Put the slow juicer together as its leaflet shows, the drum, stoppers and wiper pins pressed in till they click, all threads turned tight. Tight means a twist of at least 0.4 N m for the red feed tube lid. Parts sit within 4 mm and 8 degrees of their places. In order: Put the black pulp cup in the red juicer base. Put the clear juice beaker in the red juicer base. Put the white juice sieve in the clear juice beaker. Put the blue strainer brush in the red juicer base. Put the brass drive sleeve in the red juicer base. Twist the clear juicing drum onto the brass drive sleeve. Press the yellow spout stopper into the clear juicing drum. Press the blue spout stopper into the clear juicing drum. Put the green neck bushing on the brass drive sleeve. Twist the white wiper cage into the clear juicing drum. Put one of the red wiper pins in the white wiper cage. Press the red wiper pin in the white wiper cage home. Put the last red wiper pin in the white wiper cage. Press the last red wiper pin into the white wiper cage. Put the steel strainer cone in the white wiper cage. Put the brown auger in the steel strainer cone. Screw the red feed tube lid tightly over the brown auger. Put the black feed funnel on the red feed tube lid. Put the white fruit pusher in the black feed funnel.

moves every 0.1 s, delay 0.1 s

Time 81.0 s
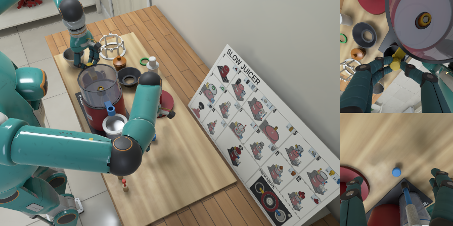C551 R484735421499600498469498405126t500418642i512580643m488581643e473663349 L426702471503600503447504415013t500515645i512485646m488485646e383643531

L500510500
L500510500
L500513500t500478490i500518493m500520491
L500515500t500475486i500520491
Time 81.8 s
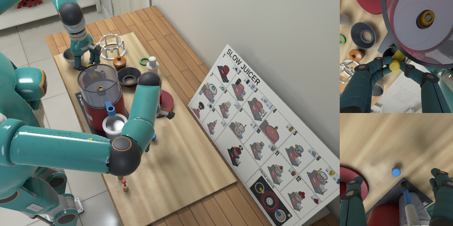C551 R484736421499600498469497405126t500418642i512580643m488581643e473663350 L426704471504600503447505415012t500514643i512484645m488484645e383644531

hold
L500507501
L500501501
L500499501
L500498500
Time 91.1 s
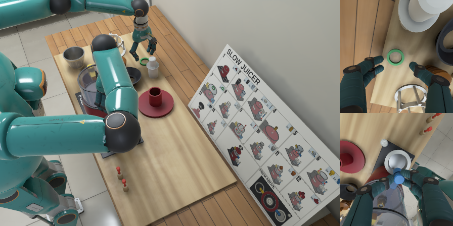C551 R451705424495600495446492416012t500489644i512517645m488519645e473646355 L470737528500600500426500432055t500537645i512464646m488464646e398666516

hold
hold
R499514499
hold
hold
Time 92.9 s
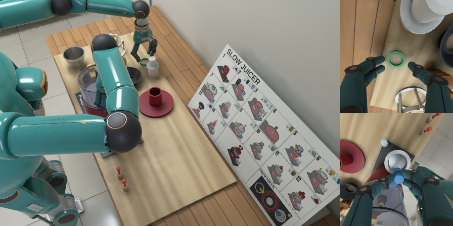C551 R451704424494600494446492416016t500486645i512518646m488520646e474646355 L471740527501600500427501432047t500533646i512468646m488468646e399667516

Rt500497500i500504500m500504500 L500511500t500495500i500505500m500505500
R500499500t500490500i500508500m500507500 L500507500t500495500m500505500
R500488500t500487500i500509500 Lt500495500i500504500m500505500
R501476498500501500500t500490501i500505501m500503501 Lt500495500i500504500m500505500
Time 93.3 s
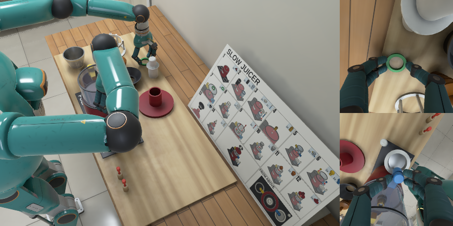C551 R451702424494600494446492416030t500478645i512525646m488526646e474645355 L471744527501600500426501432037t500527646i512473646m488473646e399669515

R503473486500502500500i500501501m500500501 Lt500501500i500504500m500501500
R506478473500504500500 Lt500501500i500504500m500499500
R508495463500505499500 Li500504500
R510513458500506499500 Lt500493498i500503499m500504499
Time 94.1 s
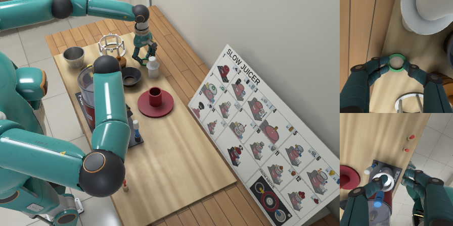C551 R459706393495600496433494426036t500473645i512526647m488526647e465643322 L471743527501600500427501432027t500522644i512477646m488477646e399669515

R509526458500506499500 Lt500486495
R509527459500506499500e475495464 L500500500
R509528462500505499500
R507529468500504499500
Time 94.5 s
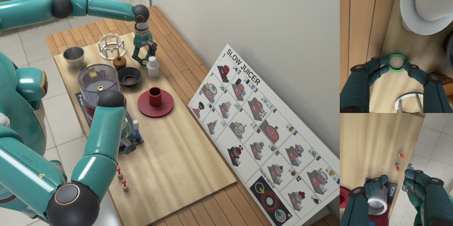C551 R462717377496600497428495431036t500473645i512526647m488526647e455642306 L471743527501600500427501432027t500522644i512477646m488477646e399669516

R505527478500503499500
R503522489500502500500
R501512496
hold
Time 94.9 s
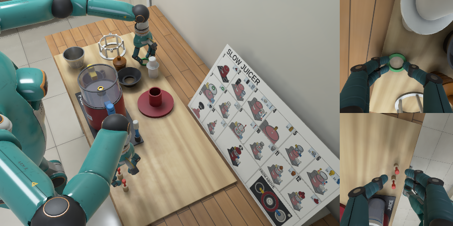C551 R464726371496600497426495433036t500473645i512526647m488526647e452643303 L471743527501600500427501432027t500522644i512477646m488477646e399669516

hold
L500500500
L500499500
L500497500
L500494500
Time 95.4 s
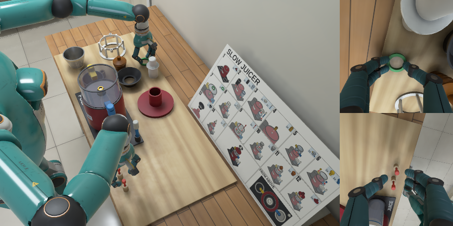C551 R464726371496600497426495433036t500473645i512526647m488526647e452643303 L471743527501600500427501432027t500522644i512477646m488477646e399669516

L500486500
L500477501
L500465501
L499457499
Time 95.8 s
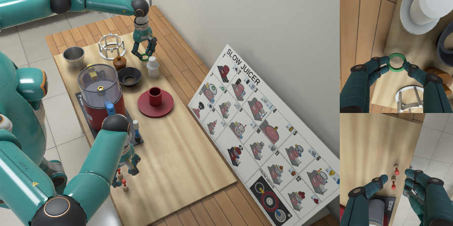C551 R464726371496600497426495433036t500473645i512526647m488526647e452643303 L471733527501600500426501432027t500522644i512477646m488477646e397663519

L497453493
L494455486
L491460477
L488465469
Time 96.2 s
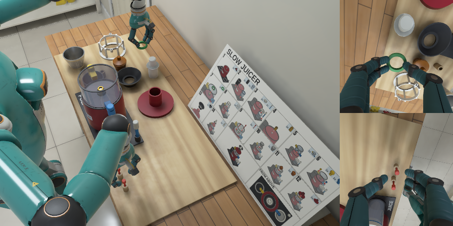C551 R464726371496600497426495433036t500473645i512526647m488526647e452643303 L469713521502600500426501432027t500522644i512477646m488477646e394653523

L485471464
L484476461
L484478460
L484478459e498485499
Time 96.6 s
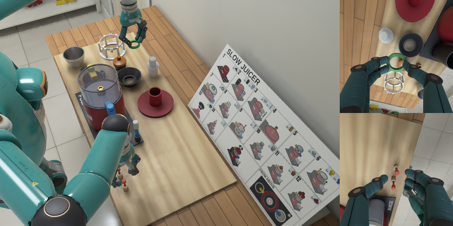C551 R464726371496600497426495433036t500473645i512526647m488526647e452643303 L462701504501600501426501432027t500522644i512477646m488477646e391647526

L483477460
L483477460
L483479459
L484478459
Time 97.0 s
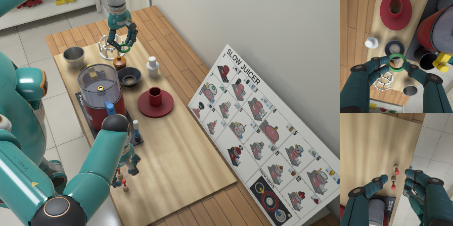C551 R464726371496600497426495433036t500473645i512526647m488526647e452644303 L454690484501600501426501432027t500522644i512477646m488477646e391640524

R500500500 L484477460
L483478459
L483478459
L484478459
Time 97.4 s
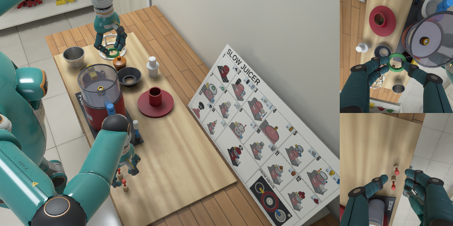C551 R464726371496600497426495433036t500473645i512526647m488526647e452643303 L447680466501600500426501432027t500522644i512477646m488477646e395634519

L483482458
L483489459
L486508466
L490529475e509509492
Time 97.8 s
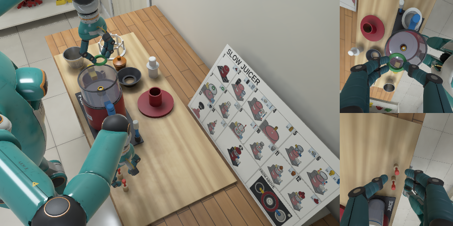C551 R464726371496600497426495433036t500473645i512526647m488526647e452643303 L441678450501600501426501432027t500522644i512477646m488477646e401631511

L495541488
L498542497
L499535500
L500525500
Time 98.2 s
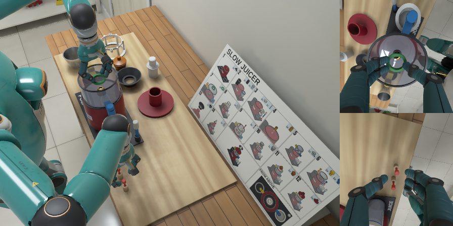C551 R464726371496600497426495433036t500473645i512526647m488526647e452644303 L439695447500600500426501432027t500522644i512477646m488477646e403639511

L500513500
hold
L500500500500500499500
hold
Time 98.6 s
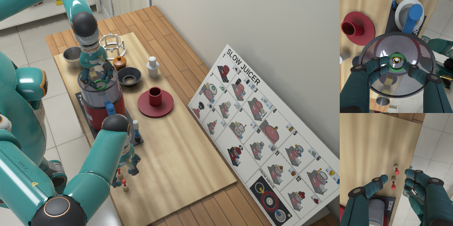C551 R464726371496600497426495433036t500473645i512526647m488526647e452643303 L439698447501600500426501432027t500522644i512477646m488477646e403641512

hold
L500505500500500501500
L499509500501500501500
L499509500
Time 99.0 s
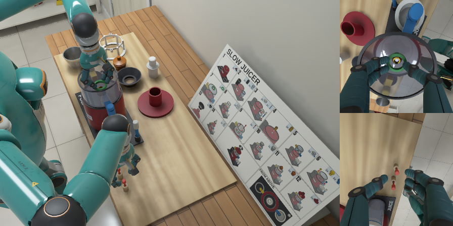C551 R464726371496600497426495433036t500473645i512526647m488526647e452643303 L439700447500600501426501432027t500522644i512477646m488477646e403642511

L499506500
L500506500
L500507500
L500510500
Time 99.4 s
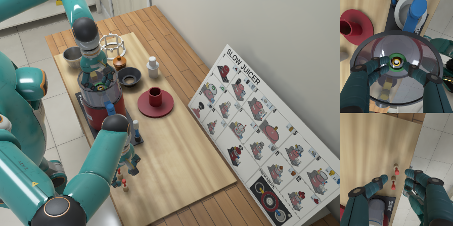C551 R464726371496600497426495433036t500473645i512526647m488526647e452643303 L439703447500600501426501432027t500522644i512477646m488477646e403644511

L500512500
L500511500
L500508500
L500505500
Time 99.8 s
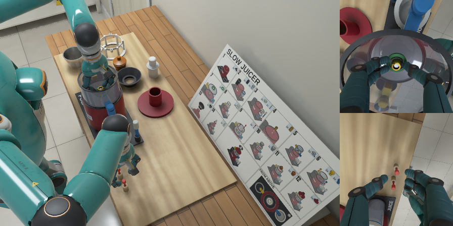C551 R464726371496600497426495433036t500473645i512526647m488526647e452643303 L439708447500600501426501432027t500522644i512477646m488477646e404646511

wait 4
Lt500488496i500509497m500510497
Lt500495499i500504499m500505499
L500501500t500503501i500498500m500499500
Lt500506501i500496500m500496500
Lt500507501
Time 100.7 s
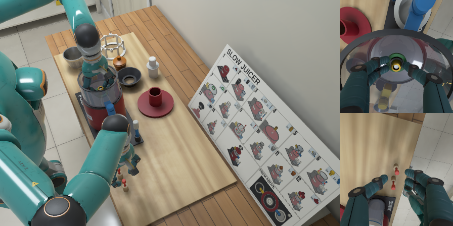C551 R464726371496600497426495433036t500473645i512526647m488526647e452644303 L439708447500600501426501432029t500522644i512476646m488476646e404646511

Lt500507501
Lt500507501
hold
Lt500505501
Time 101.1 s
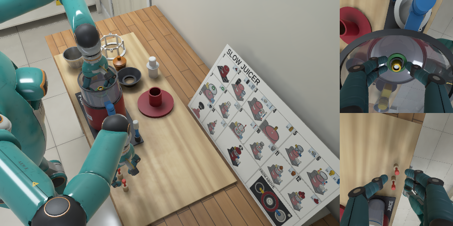C551 R464726371496600497426495433036t500473645i512526647m488526647e452644303 L439708447500600501426501432038t500528645i512473646m488473646e404647512

Lt500503501
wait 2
Lt500501500
Lt500500501
L499495500t500499500
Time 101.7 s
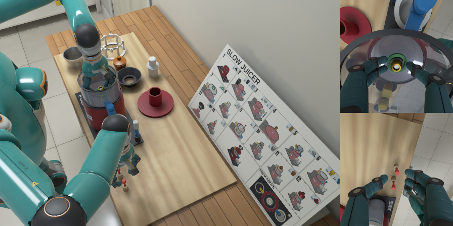C551 R464726371496600497426495433036t500473645i512526647m488526647e452643303 L439708447500600501426501432040t500530646i512473646m488473646e404647511

L500484500
L500476500500500500500t500499500
L500475500t500499500
L500481500
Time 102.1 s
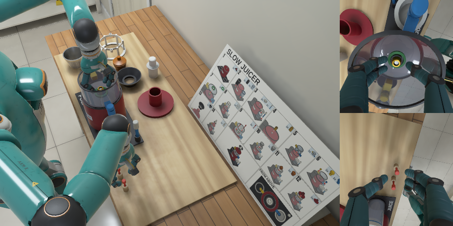C551 R464726371496600497426496433036t500473645i512526647m488526647e452643303 L439701447500600501426501432039t500529646i512473646m488473646e403642511

L500491500t500499499
hold
hold
L501489500t500508500i500491500m500492500
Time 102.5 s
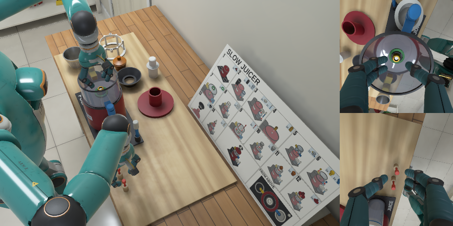C551 R464726371496600497426495433036t500473645i512526647m488526647e452643303 L439697447500600501426501432037t500528645i512473646m488473646e403641511

L501476501t500517500i500483500m500483500
L500465504t500524500i500476500m500476500
L499461509t500526500i500473500m500472500
L499471525t500522500i500477500m500477500
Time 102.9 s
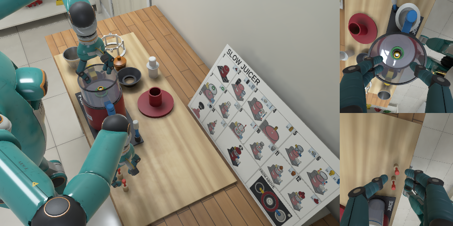C551 R464726371496600497426495433036t500473645i512526647m488526647e452643303 L439685448500600501426501433073t500546646i512455647m488455647e401633512

L498486539
L497502546500501501500
L497512547t500503500e473507528
L497517546500501500500
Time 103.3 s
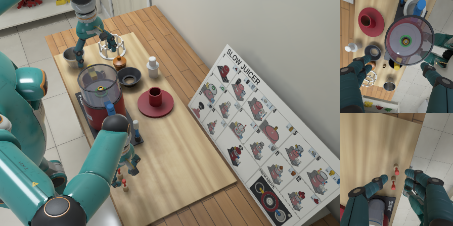C551 R464726371496600497426495433036t500473645i512526647m488526647e452644303 L438681465500600501426500433109t500564646i512437647m488437647e390634523

L497516545
L497517546
L497517547
L497518546500501500500
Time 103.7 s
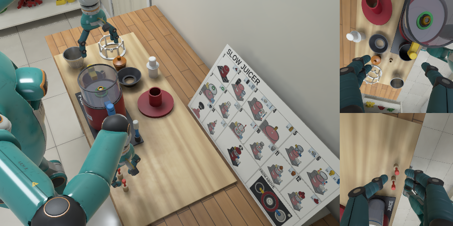C551 R464726371496600497426495433036t500473645i512526647m488526647e452643303 L436690488500600500425500434111t500565646i512437647m488437647e377639533

L497517546
L497517546
L498517546
L497517546501501500500
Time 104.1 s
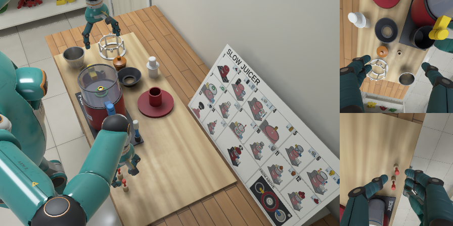C551 R464726371496600497426495433036t500473645i512526647m488526647e452643303 L434696506500600500425500434111t500565646i512437647m488437647e367644539

L497517545
L497518546500501500500e484503506
L497518546
L497520543
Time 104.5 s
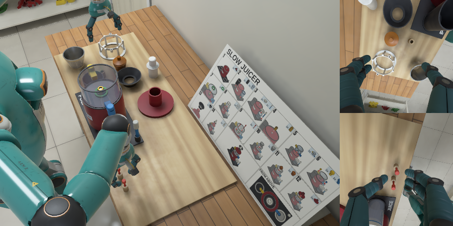C551 R464726371496600497426495433036t500473645i512526647m488526647e452644303 L433704527500600500424500435111t500565646i512437647m488437647e360646541

L497523541
L498530534500501500500
L499534525
L499531514
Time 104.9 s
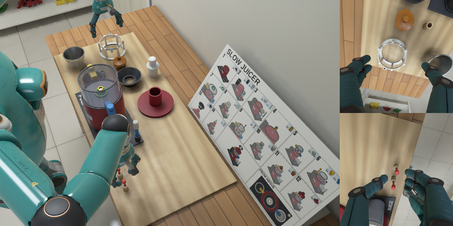C551 R464726371496600497426495433036t500473645i512526647m488526647e452643303 L431716543500600499423500436111t500565646i512437647m488437647e358652542

L499523506
L500512502
L500504500
hold
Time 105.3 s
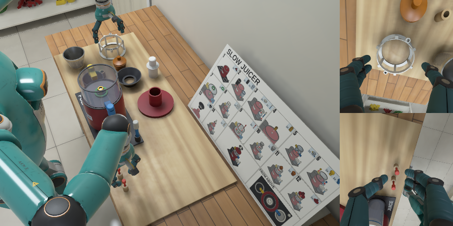C551 R464726371496600497426495433036t500473645i512526647m488526647e452643303 L431724546500600500423500436111t500565646i512437647m488437647e358654542

L500500500
hold
hold
Rt500504500i500496500m500495500 L501505500t500495500i500504500m500504500
Rt500505500i500495500m500494500 L502510499t500494500i500505500m500505500
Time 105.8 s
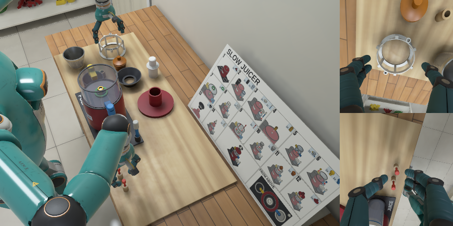C551 R464726371496600497426495433035t500473645i512526647m488526647e452643303 L431725546500600500423500436109t500564646i512437647m488437647e358655542

Rt500505500i500495500m500494500 L502513499501500499500
Rt500505500i500495500m500495500 L501513500i500505500m500505500
Rt500503499i500497499m500497499 L500510500i500505500m500505500
Rt500502500i500498500 L500506501t500499500i500505500m500505500
